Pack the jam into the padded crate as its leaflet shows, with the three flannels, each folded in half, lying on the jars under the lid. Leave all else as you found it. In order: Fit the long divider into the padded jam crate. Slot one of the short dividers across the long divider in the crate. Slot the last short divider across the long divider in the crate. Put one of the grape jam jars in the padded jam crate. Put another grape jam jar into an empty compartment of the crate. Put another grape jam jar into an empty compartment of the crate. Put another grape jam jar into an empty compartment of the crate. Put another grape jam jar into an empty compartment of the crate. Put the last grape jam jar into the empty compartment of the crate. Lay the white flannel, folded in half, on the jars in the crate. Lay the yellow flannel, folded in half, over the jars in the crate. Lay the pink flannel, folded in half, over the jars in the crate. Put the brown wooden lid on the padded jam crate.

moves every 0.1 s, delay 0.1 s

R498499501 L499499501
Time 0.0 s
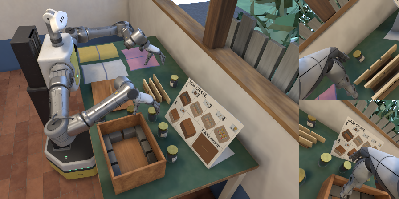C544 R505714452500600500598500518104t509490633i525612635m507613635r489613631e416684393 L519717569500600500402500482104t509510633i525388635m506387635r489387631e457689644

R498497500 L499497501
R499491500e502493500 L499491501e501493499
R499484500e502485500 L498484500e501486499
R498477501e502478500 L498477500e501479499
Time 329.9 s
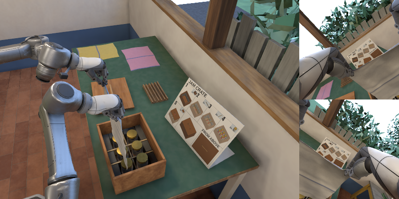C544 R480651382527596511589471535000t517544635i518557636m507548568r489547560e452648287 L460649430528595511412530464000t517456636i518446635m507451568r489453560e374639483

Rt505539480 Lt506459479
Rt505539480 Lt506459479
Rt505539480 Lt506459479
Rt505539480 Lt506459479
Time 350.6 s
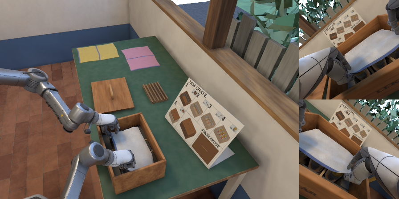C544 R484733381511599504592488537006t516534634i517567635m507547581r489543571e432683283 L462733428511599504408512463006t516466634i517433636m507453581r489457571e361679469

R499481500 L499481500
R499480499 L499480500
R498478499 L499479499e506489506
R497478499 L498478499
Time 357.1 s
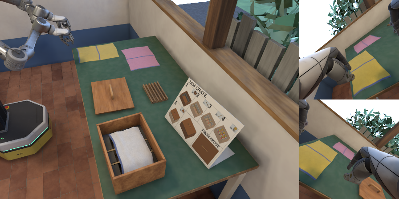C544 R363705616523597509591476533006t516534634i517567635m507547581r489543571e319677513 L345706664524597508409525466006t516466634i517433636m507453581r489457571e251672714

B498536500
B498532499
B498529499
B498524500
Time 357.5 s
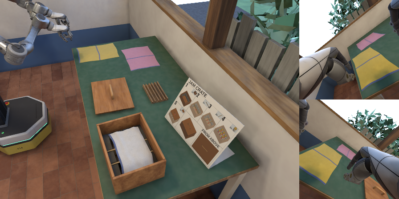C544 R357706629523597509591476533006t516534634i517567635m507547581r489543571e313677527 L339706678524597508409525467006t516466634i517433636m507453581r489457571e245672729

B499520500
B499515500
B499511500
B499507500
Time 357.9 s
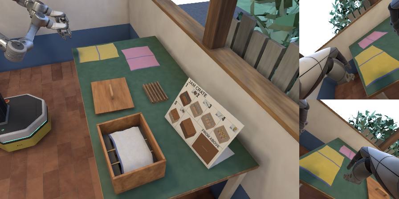C544 R354706636523597508591476533006t516534634i517567635m507547581r489543571e309677535 L336706685524597508409525467006t516466634i517433636m507453581r489457571e241672737

hold
hold
hold
R500505499500500499500t500498500i500502500 L500504499500500499500t500501500i500498500
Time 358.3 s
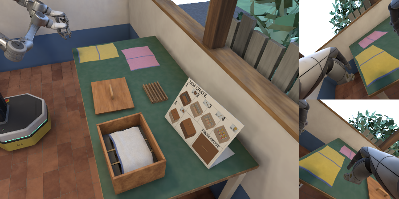C544 R353706637523597509591476533006t516534634i517567635m507547581r489543571e308677537 L335706686524597508409525467006t516466634i517433636m507453581r489457571e240672738

R499510500501500498500t499495500i500506500 L499510500501500498500t499505500i500495500
R498512500501500498500t499491500i500509500 L499513500501500498500t499508500i500492500
R498511500501500498500t498490500i499511500 L499512499501500498500t498510500i499489500
R499512500501500497500t498489500i499511500 L500512499501500498500t498511500i499489500
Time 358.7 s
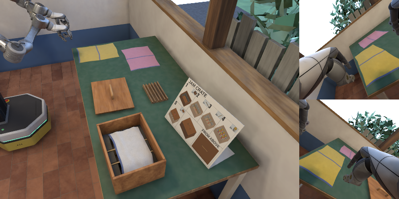C544 R353710637525596509591473533016t515528634i517574635m507547581r489543571e306679536 L336710686526596509410527467015t515471634i517428636m507453581r489457571e239675737

R500513499t498489500i499511500 L500512500501500497500t498511500i500489500
R500512499501500498500t498489500i500511500 L500512500t498511500i500489500
R500512500501500497500t498489499i500511500 L499512500501500498500t498511500i500489500
R499512500501500497500t498489499i500511500 L499512500501500497500t498511500i500489500e497504498
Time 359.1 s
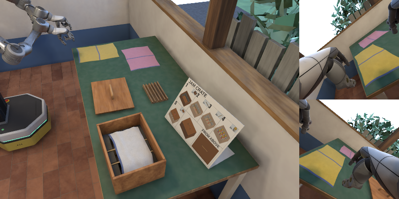C544 R354715637528595510590470533037t513515635i516588635m507547581r489543571e304682536 L336715686528595510411530467036t513485634i516413636m507453581r489457571e237678736

R499512499501500498500t498490500i500509500 L499512499t498510499i500490499
R499512499501500498500t499494500e497504499 L500512500501500498500
R499513500501500498500 L500512500501501498500i500497500
R500512500501500497500 L500512500501500497500
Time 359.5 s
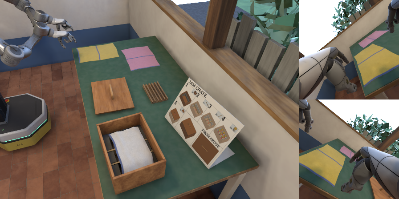C544 R354721637531594511589467532053t511504634i516598636m507547581r489543571e301685535 L337721686531594512412534468052t511496634i516402635m507453581r489457571e236680735

R499512500 L500512499500500497500
R499512499501500498500 L499512499500500498500
R499512499501500497500 L499512500501500498500
R500512499501500497500 L500512500501500498500
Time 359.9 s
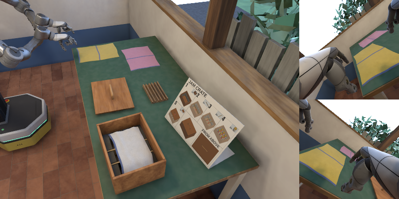C544 R354726637534593513587464532053t511504634i516598635m507547581r489543571e299687535 L337726686534593512413537468053t511496634i516402636m507453581r489457571e234683733

R500512500501500498500 L500512500501500497500
R500512500501500498500 L500512500
R499512500501500498500e496504502 L500512500501500498500e499503496
R499512499501500497500e496503502 L500512500501500497500e499503497
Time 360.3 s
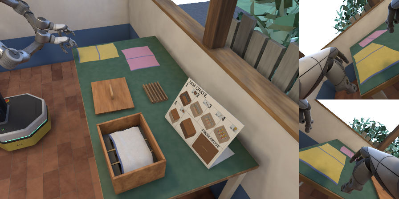C544 R355732637537592514586460531053t511504634i516598635m507547581r489543571e296690535 L338731686537592514414540469053t511496634i516402636m507453581r489457571e232686731

R499512500501500497500 L500512499
R499512500501500498500 L499512500501500498500
R500512500501500498500 L499512500501501497500
R500512500501500498500 L499512500
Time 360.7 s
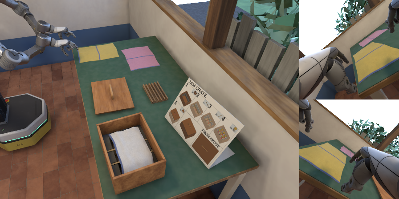C544 R355737637540590515585457531053t511504634i516598635m507547581r489543571e294692536 L338737686540590515415543469053t511496634i516402636m507453581r489457571e231688729

R499512499501500498500 L500512500501500498500
R499511499501500497500 L500512500501500498500
R500512499501500497500 L500512499501500497500
R500511500501500498500 L500510500
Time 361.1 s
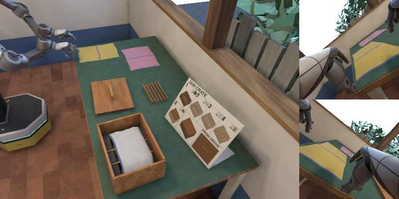C544 R355742637544589515583454530053t511504634i516598635m507547581r489543571e291695537 L338742686543589516416546470053t511496634i516402636m507453581r489457571e230691727

R499509500501500499500e499502503 L500508500500500498500
R499505500501500499500 L499504500
hold
L499499500
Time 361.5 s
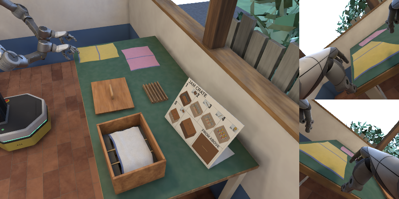C544 R356746637545588517582452530053t511504634i516598635m507547581r489543571e290696538 L339746686545588516417548470053t511496634i516402636m507453581r489457571e229693725

hold
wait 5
R500505500 L501505501e505499498
R502511501 L503511501
R503515501 L503515501
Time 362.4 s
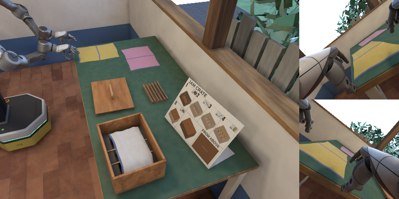C544 R356746637545588517582452530053t511504634i516598635m507547581r489543571e289696538 L339746686545588516417548470053t511496634i516402636m507453581r489457571e229693725

R503515501 L503515501
R503514501 L503514501
R503513502 L502514501
R503514501 L502514502
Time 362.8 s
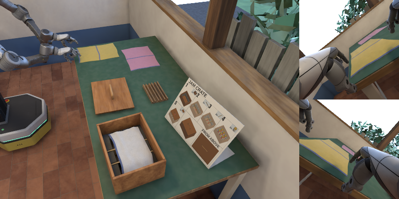C544 R357753638545588517583452530053t511504634i516598635m507547581r489543571e288698541 L341753687545588516417548470053t511496634i516402636m507453581r489457571e230694722

R503515501e501501509 L503514502e506502493
R502514501 L502514501e507501492
R502513500 L501514501e505502492
R500511500 L500511500
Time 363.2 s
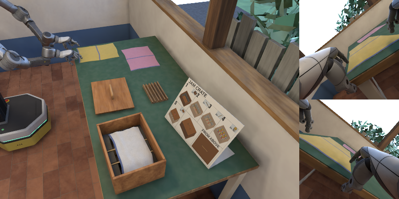C544 R359760638545588517582452530053t511504634i516598635m507547581r489543571e288699544 L342759687545588516417548470053t511496634i516402636m507453581r489457571e231696719

R499508500 L499508500
R498504500
hold
hold
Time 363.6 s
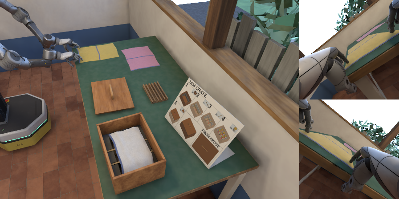C544 R359764639545588517582452530053t511504634i516598635m507547581r489543571e287700546 L342763688545588516417548470053t511496634i516402636m507453581r489457571e232697717

hold
R500502500 L500503499
R500505500 L500506499
R499504500 L499505500
hold
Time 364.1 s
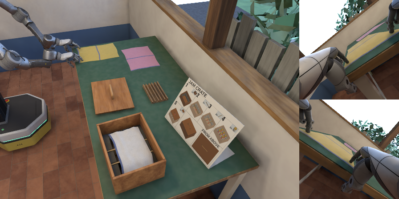C544 R359765639545588517582452530053t511504634i516599635m507547581r489543571e287700546 L343765687545588516417548470053t511496634i516401636m507453581r489457571e232697716

Ri501499500
hold
L499501500
R496501498i501498501 L496501499
R492501497 L492501498i500502500
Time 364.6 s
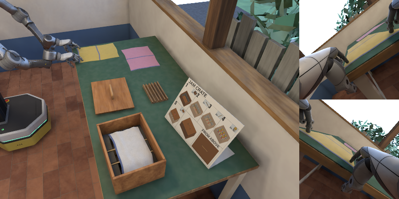C544 R359765639546587517582451529054t511504634i516600635m507547581r489543571e286700547 L342765687546587516418548471054t511496634i516400635m507453581r489457571e232697716

R490500496i501496501 L490500497
R490499496i501493501 L489499496i500505500
R489500496 L489499496i500506500
R489501496i500493500 L489500496i501506500
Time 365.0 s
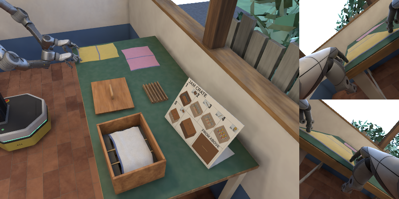C544 R356765637546587517582451530054t511504634i517602635m507547581r489543571e285701544 L339765686545588516417548470055t511496634i516399635m507453581r489457571e229698717

R490501496 L489500496i501505501
R490500496i500492501 L489500496e497501502
R489500496i500493501 L490500496i500505501e498500502
R489501496 L490500496i500505501
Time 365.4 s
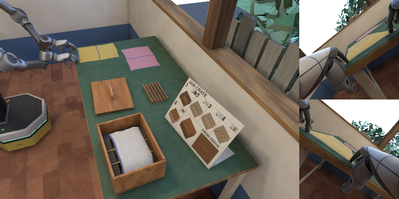C544 R352765636546587517582451529054t511504634i517600635m507547581r489543571e283702542 L335765685545588516418548470053t511496634i517401635m507453581r489457571e226699718

R489501496i500492501e499500496 L490500497
R489501496 L489500497
R490500496 L489500496
R490501496i500490501 L490500496i500504500
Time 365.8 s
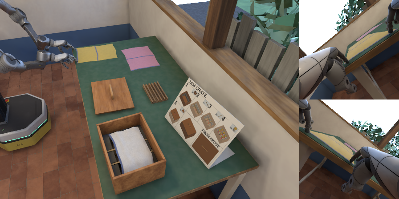C544 R348765635546587517582451529054t511504634i516601635m507547581r489543571e282702540 L331765683546588516417548470053t511496634i516402636m507453581r489457571e224699719

R491501496 L492500497
R493501497i500490500 L494500498i500503500
hold
Ri500490500
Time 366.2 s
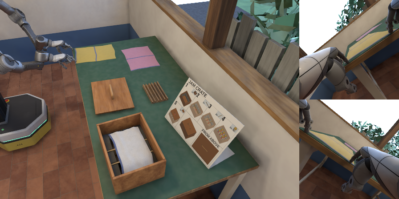C544 R345765634546587517582451530054t511504634i516600635m507547581r489543571e280703538 L328765682545588516418548470053t511496634i516402635m507453581r489457571e222700719

hold
Ri501490501
R498500499t500501500i501493501 Lt501497500i500504500
R498497499499500502500t501505500i501496501 L500496499500500501500t501494500i500506500
R499494499499500503500t501508500i500498500 L500492499499500502500t501491500i500509500
R500490499499500503500t502510500i500499500 L500490499499500503500t502489500i500511500
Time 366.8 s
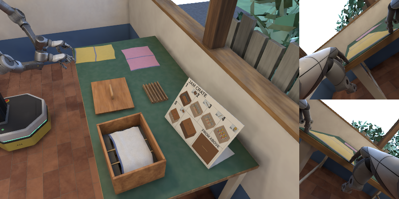C544 R345765633545588516583452530052t511505634i516599635m507547581r489543571e280703538 L328765682545588516417548471050t511494634i516403635m507453581r489457571e222700719

R500489499499500502500t502511500 L500489500499500503500t502489500i500511500
R500489500499500502500t502510500 L501489500t502490500i500511500
R501490500499500503500t501509500 L501490499499500502500t501491500i500511500e506494505
R501490499499500503500t501508500 L500490499499500503500t501493501i500505500
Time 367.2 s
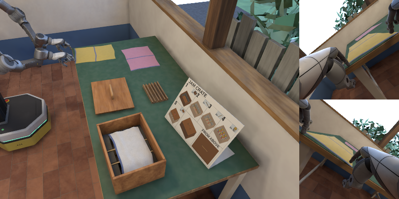C544 R345761633541590515584456530038t513518634i516597635m507547581r489543571e281702536 L328761682542590515416544470030t513481634i516418635m507453581r489457571e222699721

R500489499499500502500t499498500i500495501m500500499 L500489499499500503500t500499501i500501500
R500490500499500502500t500508498i501483500m500500497r500500498 L501490499499500503500t500495499i501510498m500500499r500500499
R501491500499500503500t500497500i500497500m499500500r500500501 L501491500499500503500t500501500i500501500r500500501
R502492500499500503500t500499500i500499499m500500501r500500501e509494501 L502492500499500503500t500497499i500502500r500500501
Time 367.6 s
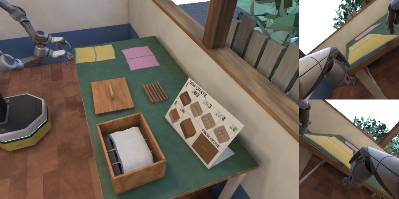C544 R346757633538591514586459531031t514522634i516591636m507547580r489543571e283700535 L328757681538592513414540469021t514475634i517424635m507453580r489457571e224697723

R502494500498500503500t499498501i499500500r500500501e509494502 L503494501t501488497i501508498m500500498r500499498
R502496501498500503500i500493500e508496503 L503495501499500503500t500499500i500499500m500500501r500499500
R502497501499500503500t500502500i500490500 L503497501499500503500i499497501r500500501
R502497501499500502500t500503500i500489500 L503497502499500503500r500501501
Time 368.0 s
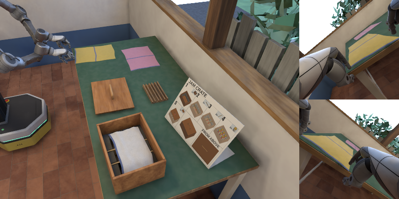C544 R347755633533593512588464532028t514523634i516587636m507547580r489543572e286698535 L329755682534593512412536469009t516467632i517431634m507453579r489456570e225695724

R502497501499500503500t501508499i501492499m500500499r500500499 L503497502499500503500
R502497501499500503500t502522494i502481495m500500497r500500497 L503497502499500503500
R502497501499500503500t500499500i500499500m499500500r500500501 L503497501499500503500
R502498501499500503500t499500500i499498500m500500501r500500501 L503497501499500503500
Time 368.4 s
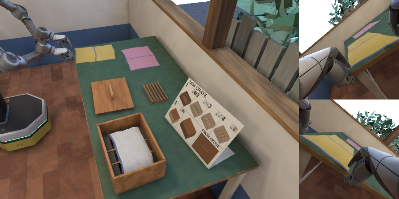C544 R348754633530595511589468532012t516532633i517573634m507547579r489543570e288697536 L331754682530595510411532468018t515473634i516425636m507453580r489457571e227694725

R502498501499500503500t498489503i499507503m500500502 L503498501499499503500
R503497501499500503500i499503501 L503498501499500503500
R503497501499500503500 L503497501499500503500
R502497501498500503500 L503497501499500503500
